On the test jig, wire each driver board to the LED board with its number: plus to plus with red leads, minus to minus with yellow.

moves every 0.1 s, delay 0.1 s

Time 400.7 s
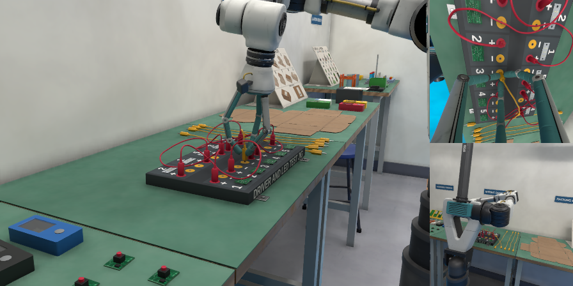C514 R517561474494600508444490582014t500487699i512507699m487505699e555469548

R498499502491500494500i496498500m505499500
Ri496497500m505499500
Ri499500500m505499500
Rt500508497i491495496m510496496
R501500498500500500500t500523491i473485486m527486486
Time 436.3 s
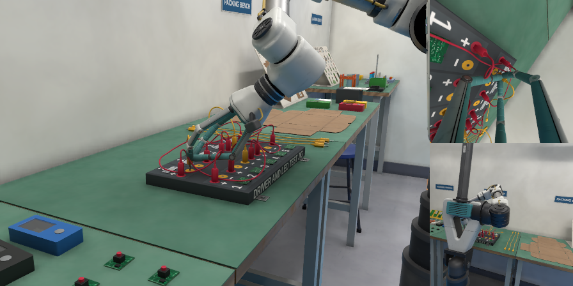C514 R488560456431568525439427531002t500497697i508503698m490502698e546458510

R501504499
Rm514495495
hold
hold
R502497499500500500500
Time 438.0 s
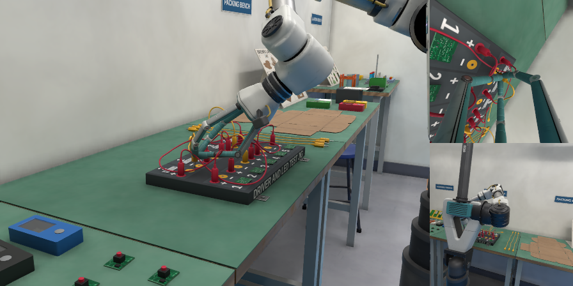C514 R490558455431568525440427531002t500498696i508503698m491503699e546457509

R493502500508500496500
R496502500505500498500
R498503499
R500504499e496509501
R500505499e496513506
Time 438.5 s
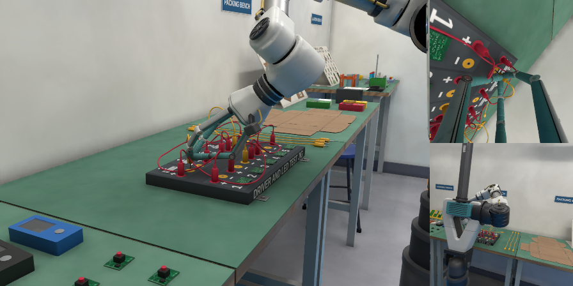C514 R488560456433568530437427526002t500498696i508503698m491503699e546458506

R501505500e496515507
R501504500e496515508
R501502499e498508504
Re499505501
hold
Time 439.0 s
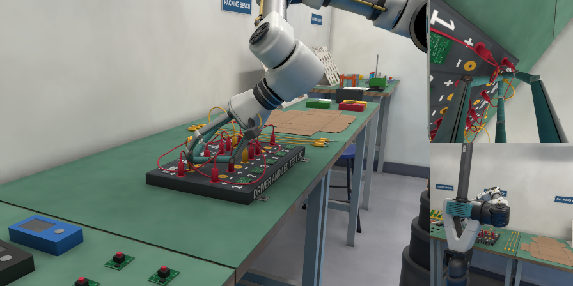C514 R488562456433568530437427526002t500498696i508503698m491503699e544463508

hold
hold
hold
hold
hold
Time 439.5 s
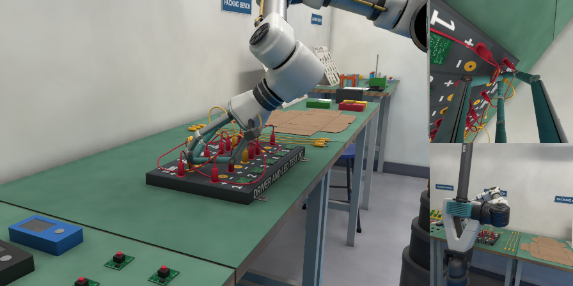C514 R488562456433568530437427526001t500498696i508503698m491503699e544463508

R501502499t500506498i484492494m516493494
R501503499i483492494
R501505499t500506498i483492493m517493493
R501505499t500506498
hold
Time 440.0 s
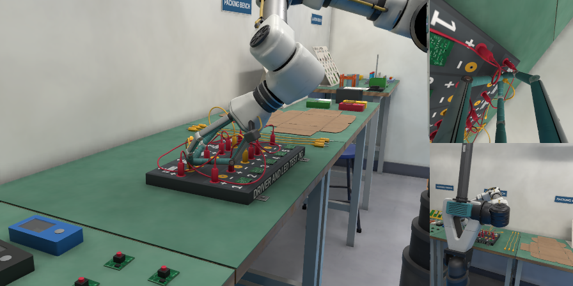C514 R488563456433568530437427526001t500499696i508504699m491503699e544464508

Ri483491493
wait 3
R500500499t500504499i485492494m516493494
R500499499t500496501i493497497m508498497
R500498500t500488503i503502500m499503500
R499497500500500499500t500485503i506505501m495505501
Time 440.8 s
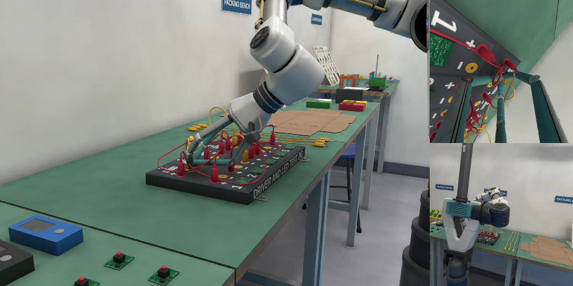C514 R488563456433568530437427526004t500494697i509504699m491503699e544464508

R498496500498500494500i506506501m494506501
R496495501495500488500i506505501
R495495502492500483500m499501500
R494495502491500480500
R494494502491500479500
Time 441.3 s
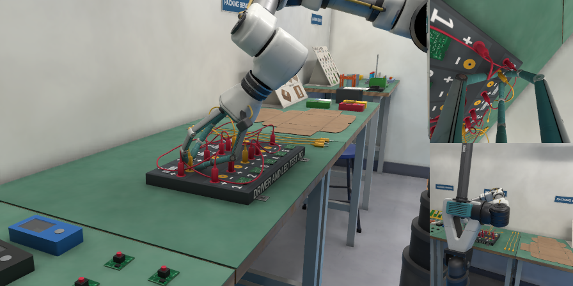C514 R488563457447581524425442531022t500483699i516509700m485509700e545465517

R493494502491500479500
R493496502490500479500
R492496502490500479500i500501500
R493497502490500478500
R492497503491500479500i500502501
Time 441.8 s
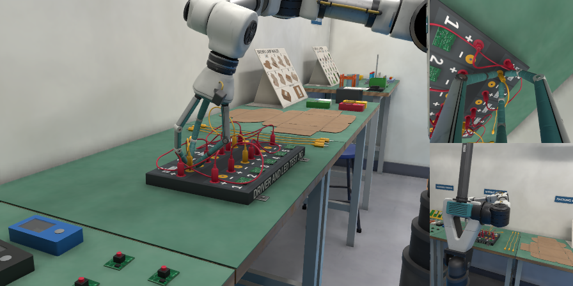C514 R487562457477597510411475538021t500483699i515507699m485509699e545473526

R493497502492500480500i500503501
R494498502493500483500
R497499500495500488500i500503501
hold
R500499499i500503500
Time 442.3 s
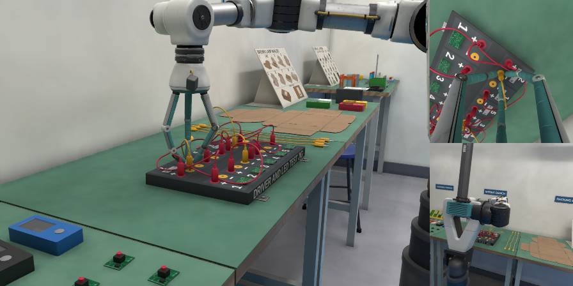C514 R486562457500600500408500539021t500483699i514509700m485509699e544481525

hold
Ri501502500
Ri501501500
hold
R500500499i501500500
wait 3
Rt500503500i498499500m502499500
Rt500505500i496497500m504497500
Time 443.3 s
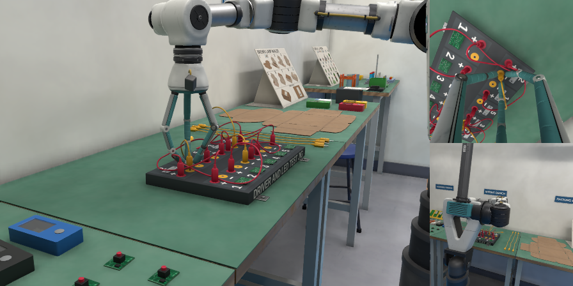C514 R486562457500600500408500539020t500484699i514509699m486508699e544481525

Rt500505500
Rt500505500i496497500m504497500
Rt500500499i496497500m504498500
Rt500499500i496497500m505498500
R500499499t500508497i492495496m509495496
Rt500523492i475486487m526486487
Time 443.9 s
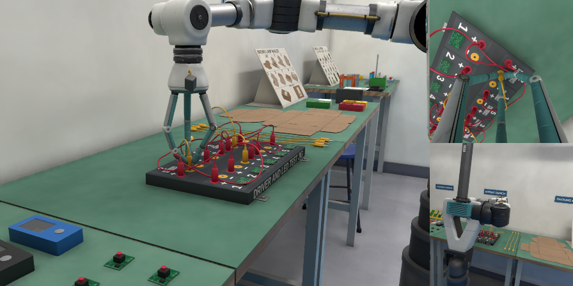C514 R485562457500600500408500539010t500487699i509505700m491505700e544481525

Rt500535484i460477475m540477475
Rt500538481i456475471m544475471
hold
hold
hold
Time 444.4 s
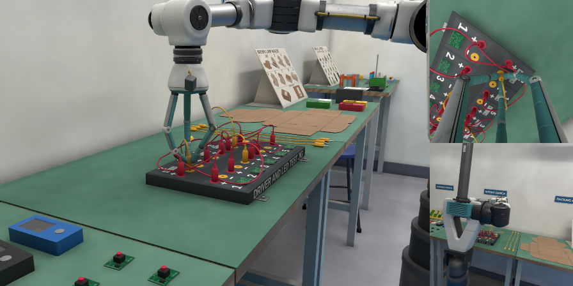C514 R486562457500600500408500539005t500491698i507505699m492505699e544481525

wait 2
R501498499
hold
R502500499
R502502499
R502505499
R503507499
R503510499
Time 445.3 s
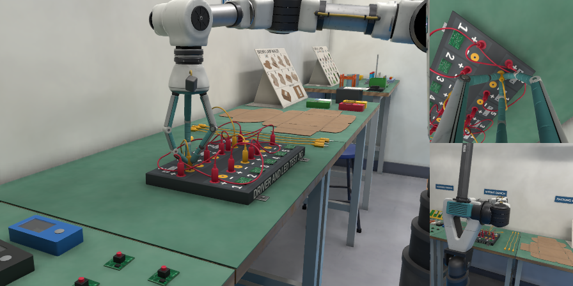C514 R486562457499600500408500539005t500492697i507506699m492506699e544481525

R503512499
R502513499
R502513500
hold
hold
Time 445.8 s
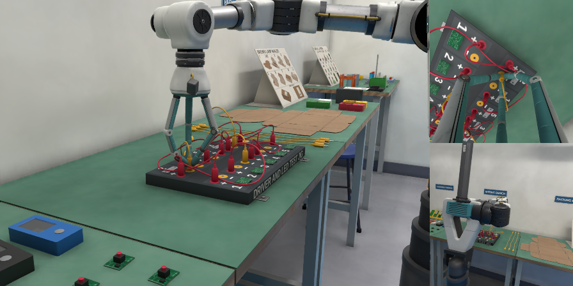C514 R486563457499600500408499539005t500492697i507506698m492506698e544482525

R501506499t500532485i460475475m540475475
R500502499t500528488i465478480m536478480
R500499499t500525489i468480482m532480482
R500496499t500523490i471482484m530482484
Rt500522491i473483485m528483485
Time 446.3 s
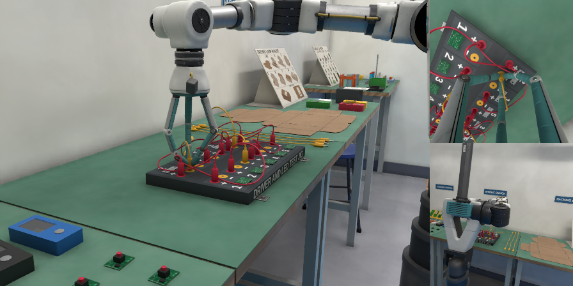C514 R486563457500600500408500539006t500491698i507505699m492505699e544482525

Rt500521492i474484487m526484487
Rt500521492i475485487
Ri476485488m525485488
Rt500520493
Rm524486488
Ri477486489
R501496498t500519492
hold
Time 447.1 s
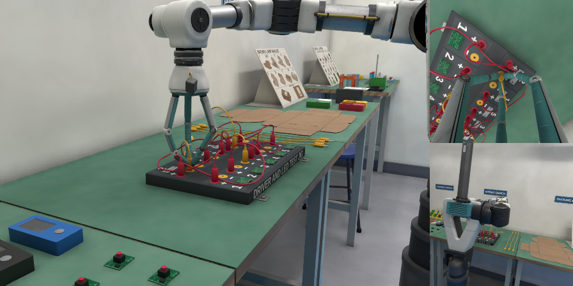C514 R486563457500600500408500539006t500490699i508505699m492505699e544481525

hold
R501496499
Rt500517494i480487490m521488490
R501498499t500507497i491494495m510494495
Rt500496500i503501499m497501499
R501497499t500492500i508504500m493503500
R501490499t500492501i508504501m493504501
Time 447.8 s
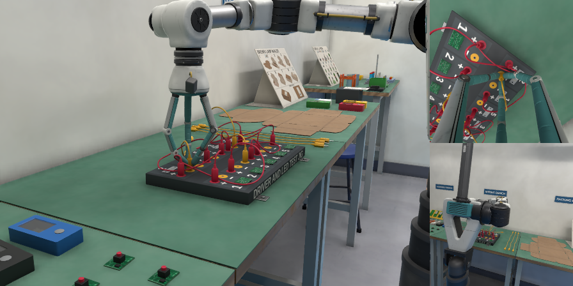C514 R486563457500600500408500539011t500488699i509506698m490506699e544481525

R501480499i507503501
R501472501501503500500t500499501
R500468502502509501500
R500472505503515501500i501500501m501500500
R500477506504519501500
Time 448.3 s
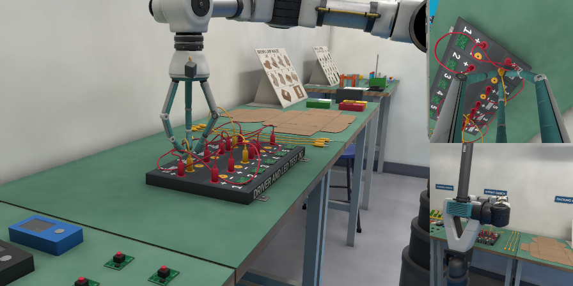C514 R486553458499600501411499545025t500482700i517509699m484509700e544475525

R500483508504522501500i499500500
R500487510504523501500
R500490511504523502500
R500492513504523502500
R500493513504523503500
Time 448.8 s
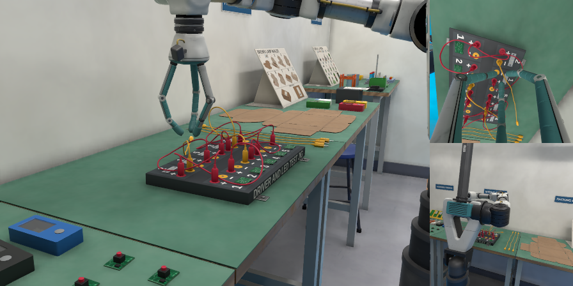C514 R486546463499600507431494572024t500482700i516509700m485509700e545470525

R500495514504523503500
R500496514504523503500
R499497514504522503500
R499498514504522504500
R500499514504522504500
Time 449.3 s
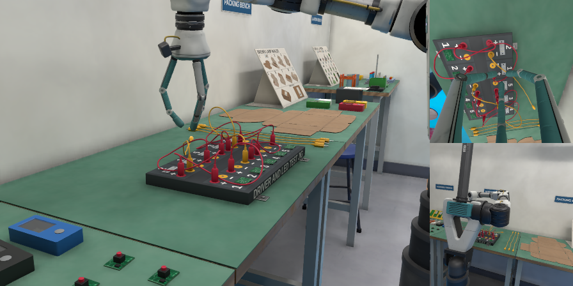C514 R485544470498599514461487591024t500482700i516509699m485509700e547467526

R500500514504523505500
R500500514504523505500
R499500515504523505500
R500500515504522505500
R500501514504522505500
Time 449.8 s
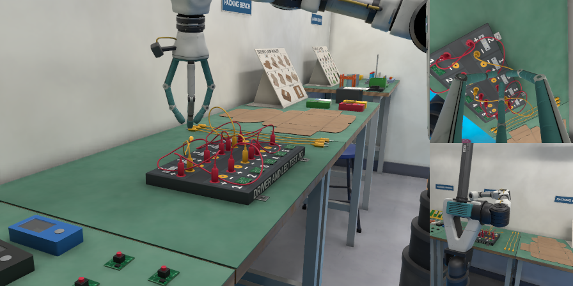C514 R485544478497598520496479598024t500482700i516509699m485509700e548465528

R500501514504522506500
R499501514503522506500e502495502
R499500514503522507500
R500500514503522507500
R500500514504522507500
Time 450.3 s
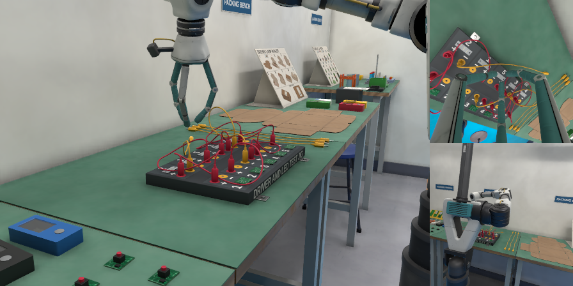C514 R484545485496596527532476592024t500482700i516509699m485509700e549462529

R500501514503522507500
R499501514503522508500
R500501515503522508500
R500500514504521508500
R500500514503521508500
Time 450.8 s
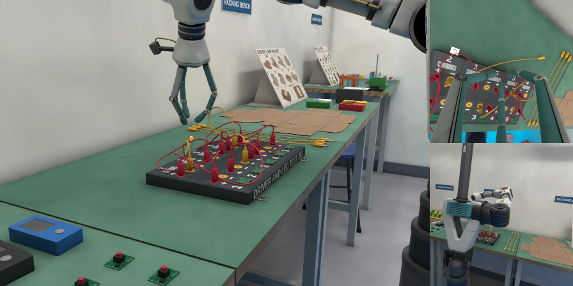C514 R484546493495594533564478574024t500482700i516509699m485509700e550461531

R499500514503521509500
R499501515503522509500
R499501514503521509500
R500501514503521509500
R500500514503521510500
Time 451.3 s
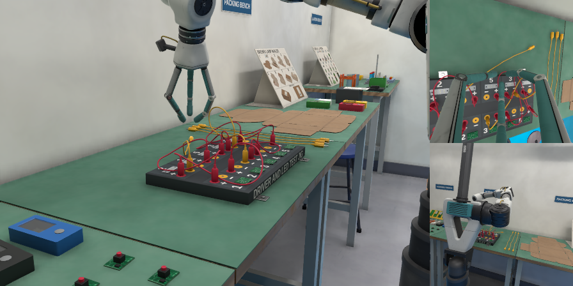C514 R483546500495592539587485548024t500482700i516509699m485509700e551460532

R500500515503521511500
R499500514503521511500
R499501514503520511500
R499501514503520511500
R500501515503520511500
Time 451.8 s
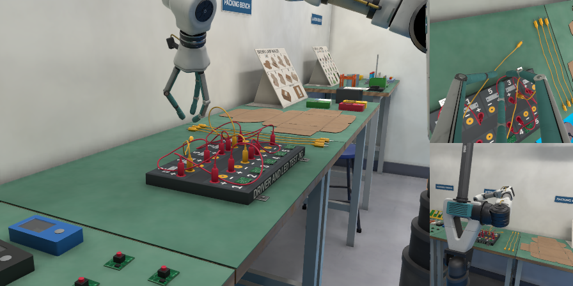C514 R483547507493589545599499516024t500482700i516509699m485509700e552458533

R500500514503520511500
R500501514502520511500
R500501514502520512500
R499501515502520512500e502497501
R499500514503519513500e500498499
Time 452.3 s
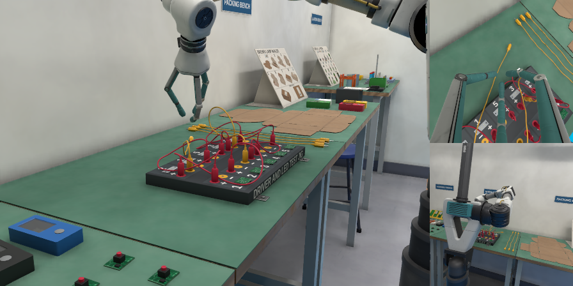C514 R483547515493586550597517485024t500482700i516509699m485509700e552458535

R499500514503519513500e500500500
R500501514503519513500e500501501
R500501515502519513500
R500500515502519513500
R500500514502519514500
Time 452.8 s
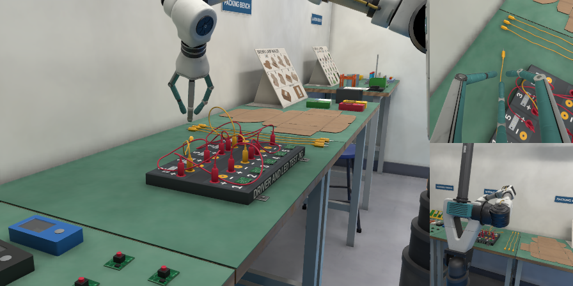C514 R482548522492582556583537459024t500482700i516509699m485509700e553457535

R500502514502519514500
R499503514502518514500
R499503514502518514500
R499502514503518515500
R500503514502518515500
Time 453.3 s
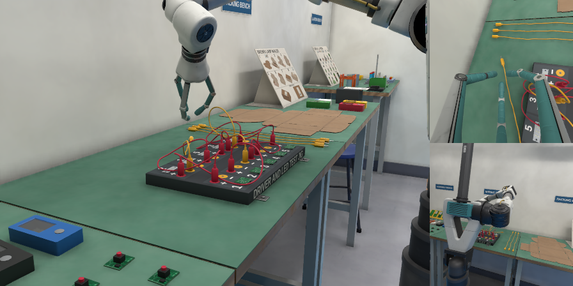C514 R482549530491579561558554439024t500482700i516509699m485509700e553457536

R500504514502517515500
R500506514502517516500
R499508513502517516500
R499512513502517516500
R499515512502514513500
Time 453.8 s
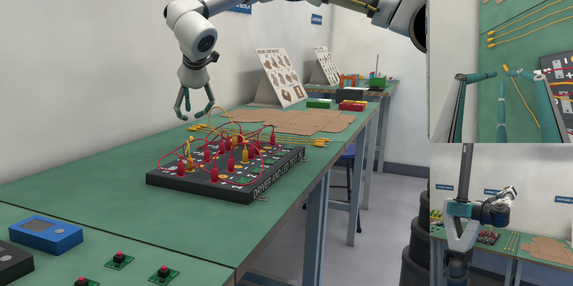C514 R481552537490574566525566430024t500482700i516509699m485509700e553459537

R500517509501509508500
R500513504501504504500
R500507501
hold
hold
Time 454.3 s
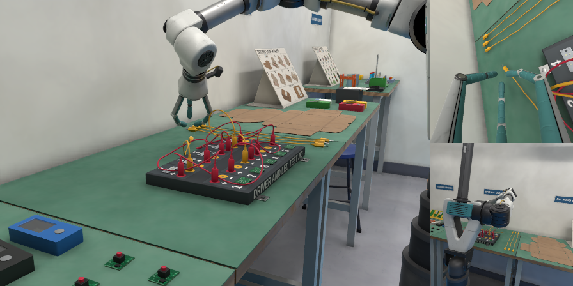C514 R481558540490572569511569429024t500482700i516509699m485509700e552463537

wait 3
R501499499
hold
hold
R500499498500505500500
R500499498499510500500
R500500497499514500500
R501500497500515500500
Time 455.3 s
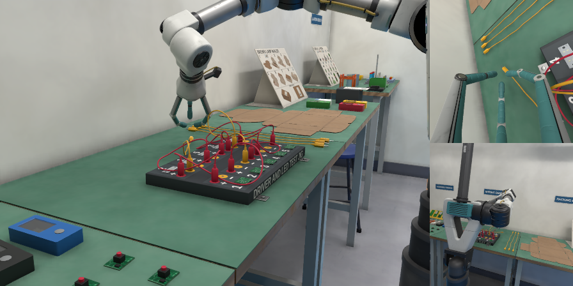C514 R481558540497573569504569428024t500482700i516509699m485509700e550465535

R503500497501512500500
R504499497501508500500
hold
hold
R501499498
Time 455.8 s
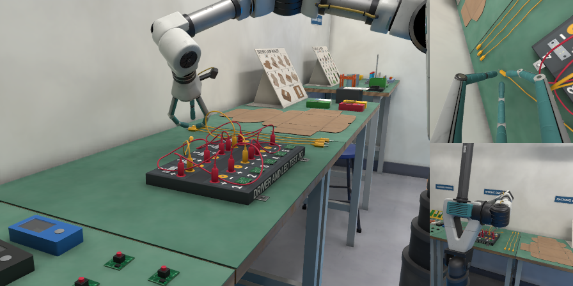C514 R483558540505572569495569428024t500482700i516509699m485509700e548468532

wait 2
R500507506500498500500
R499515513500496500500
R498523520500495500500
R497525521500495501500
R497524516500495501500
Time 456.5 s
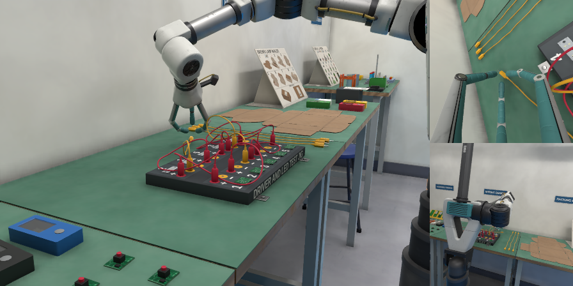C514 R482565546502572569499569428024t500482700i516509699m485509700e549471536

R498521510
R500515504e499516505
R500509501t500504500i498499500m503498500e499516505
R501505499t500506500i496498500m505497500
R501504500t500506499
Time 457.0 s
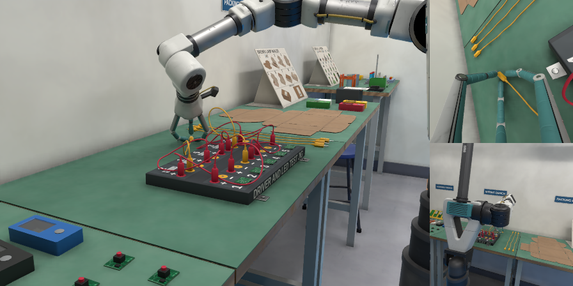C514 R481572548499572569501569428016t500486700i514505699m487505699e549476539

R501503500t500506500i496501501m505500501
R501503500t500506500i500504501m500503501
Rt500502499i498502500m503501499
R500502500t500505497i492499498m509498497
R500496500t500506497i491498498m510497497
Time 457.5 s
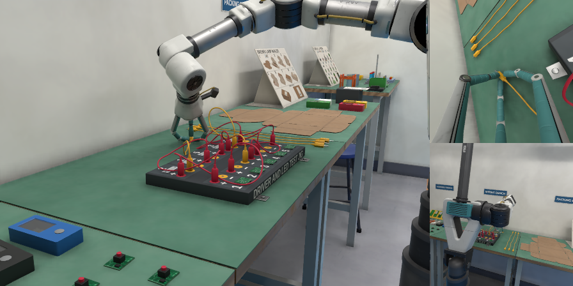C514 R481572549499572569500569428011t500489699i513504698m489503699e549476539

R501489500
R501482499i491498497
R501478499m508498497
R501480498t500503499i491497497m509497497
R501485498t500504499i490497497m510497496
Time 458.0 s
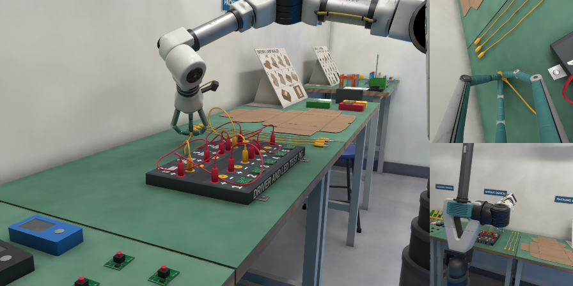C514 R481566549499572569501569428004t500494698i510503698m492502698e550472540

R500490498t500505498i489496496m512496495
R500494499
hold
hold
R501487496497500500500
R500473492493500499500
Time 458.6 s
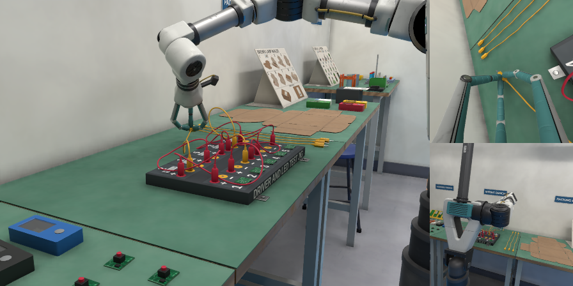C514 R481564549499572569501569428003t500496697i510503698m492502698e551471540

R499459486487499499500
R499455479482499499500
R499457471479499500500i489497496
R498464463478499500500m511495495
R497475456478499499500
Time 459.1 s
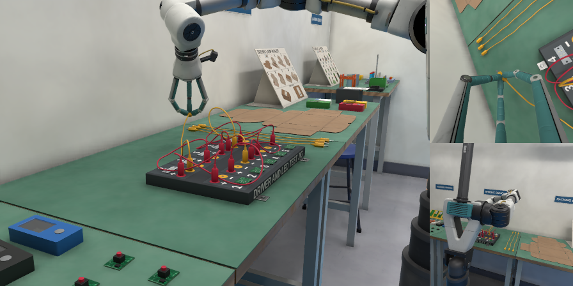C514 R480548539499587550502550413002t500496697i510503698m492502698e557462547

R496484452478499499500
R497492450478499499500
R497496449478499500500
R497498450478500500500
R496499450478499500500
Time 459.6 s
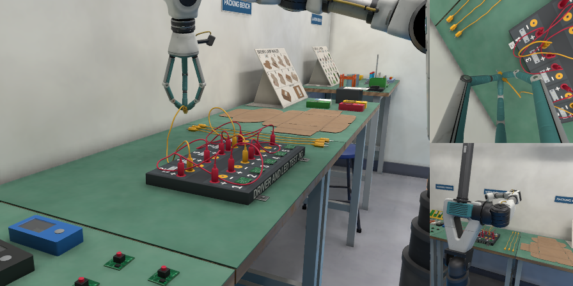C514 R478543513499599515504515401003t500496697i510503698m492502698e556467548

R497499450478499499500
R498499449477499499500
R503499450477499500500
R510500452478499500500e503522512
R522500457478499500500
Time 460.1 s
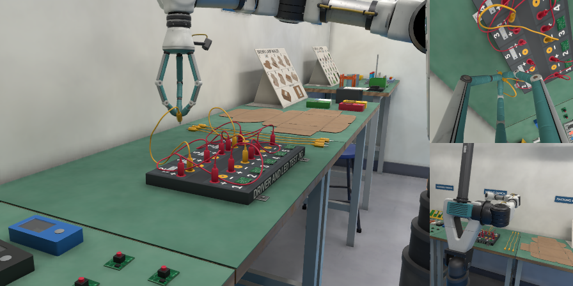C514 R477543491499599483505483402002t500496697i510503698m492502698e555476550

R532500463478499500500
R542501473477499500500
R548501482477499500500
R552504488477500500500
R553507491478499500500
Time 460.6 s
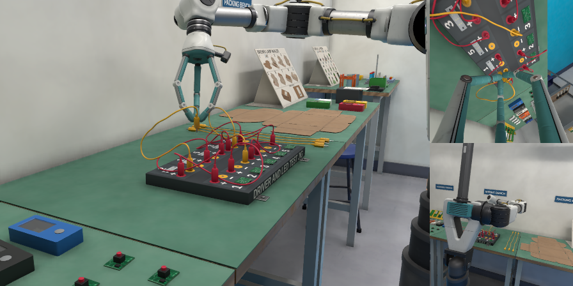C514 R493543476499587451507451413002t500496697i510503698m492502698e567489568

R549516492479499500500
R541524493480499500500
R527531495485499499500
R515532497491499499500
R505526497
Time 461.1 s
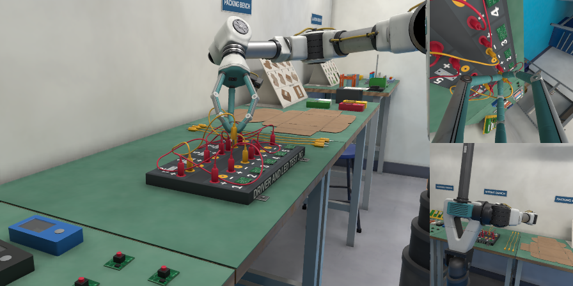C514 R512551471499569428508428431002t500496697i510503698m492502698e582508579

R502519498498500500500
R501510498t500505498i488495496m513495495
R501504499500500500500
R500500499
hold
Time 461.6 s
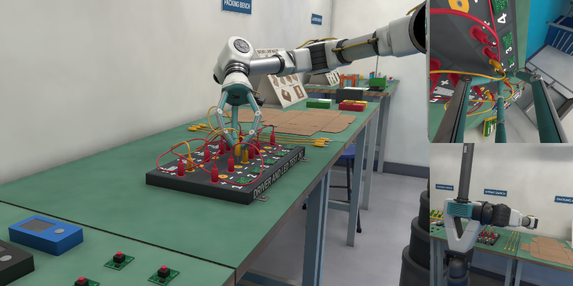C514 R512558471499567426508426433002t500496697i509503698m492502698e584512579

hold
R501499495501500499500
R501499491502500498500
R500500489502500498500
R500501490502500498500
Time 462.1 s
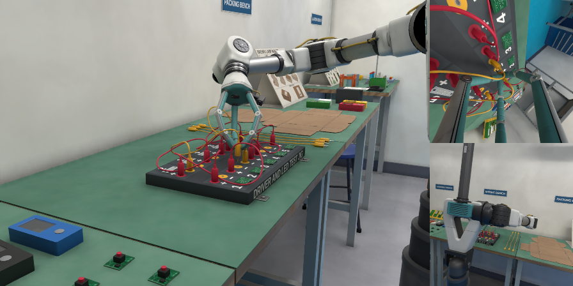C514 R512558469500569427507427432002t500496697i509503698m492502698e581511577

R500503493
R501503496
R501504499
R501504499
R500505499
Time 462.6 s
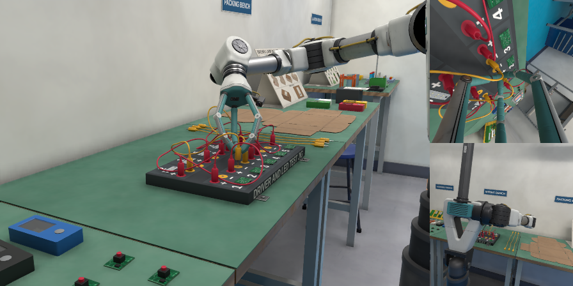C514 R513560468501569428506428431002t500496697i509503698m492502698e580512576

R500505499
hold
hold
hold
hold
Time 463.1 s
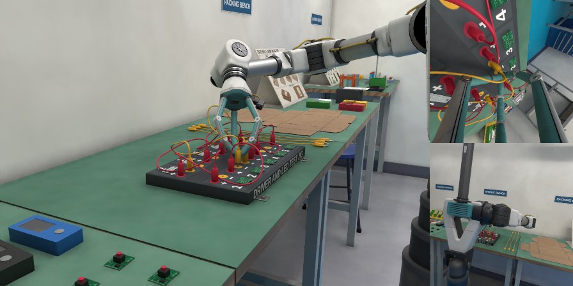C514 R512561468501569428506428431002t500496697i510503698m492502698e580512576

R501502499t500507498i485494494m516493494
R501504499
R500505499m517493493
R500505499t500507498i484493494
Rm518492493
hold
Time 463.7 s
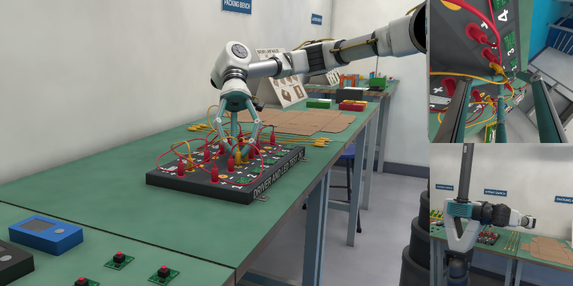C514 R512563468501569428506428431001t500498697i509504698m492503699e581513576

Rm518491493
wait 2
R501500498t500505498i485493494m516492493
R501499498t500497500i493497497m507497497
R501498497t500488502i502502500m498503500
R501497497501500500500t500486503i505504501m494505501
R501496495506500500500i505505501m493506501
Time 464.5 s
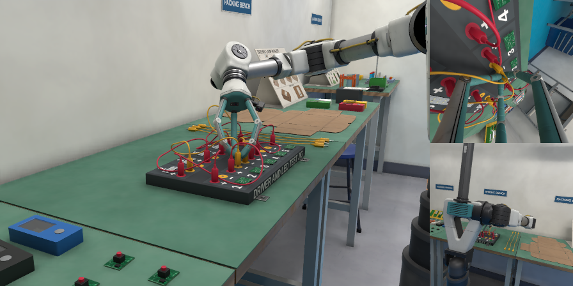C514 R512563468501570428505428431012t500488699i511505699m490505699e580513576

R501495494513500500500
R501494492519500501500m499501500
R500495491522500501500
R501496492523500501500
R501496492523500500500
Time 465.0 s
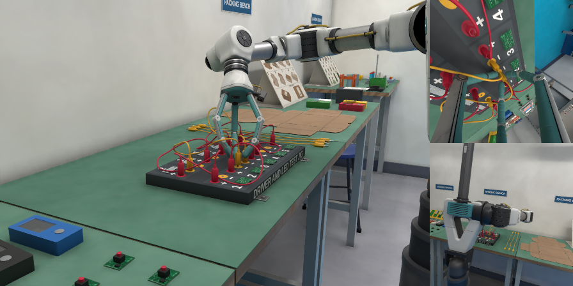C514 R512562466501586449506449414021t500484700i515509699m486509699e570498570

R501496492523500500500
R500496491524500501500
R501496490524500501500
R501496490523500501500t500503500i498499500m502498500
R501497491522500501500t500505500i496498500m504497500
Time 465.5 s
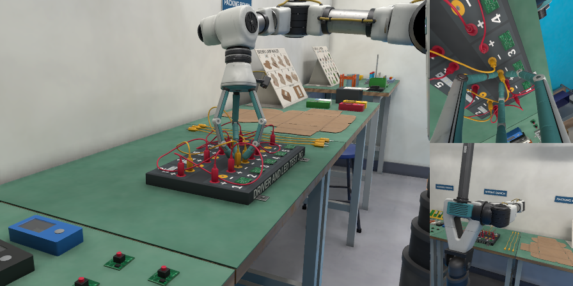C514 R513562465500598482506482402019t500485700i514508699m486508699e557480554

R501498493519500501500t500505500i496498500
R501499495513500500500t500505500i496498500m504498500
R501499497506500500500t500505500i496498500m504498500
R501499499t500501500i496498500m501500500
Rt500509496i491494496m510494496
